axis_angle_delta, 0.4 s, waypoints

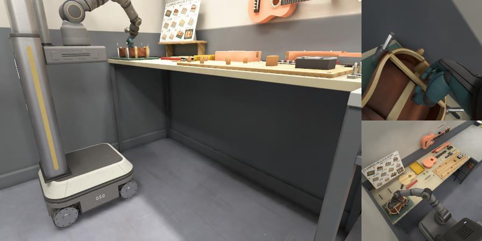R 506 303 868, 1 -2 -100, 3 100 -2, 11, tips 14 22 90, 15 56 92, 5 36 60. Base. Camera -249 -1255 877, 59 74 -32, 78 -62 -1

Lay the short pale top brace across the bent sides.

position: 0.0 -1.2 3.7; gripper: 1.1; thumb: 0.0 -0.1 0.0; index: 0.0 0.0 0.0; middle: 0.0 0.0 0.2
base: 0.0 0.0 0.0
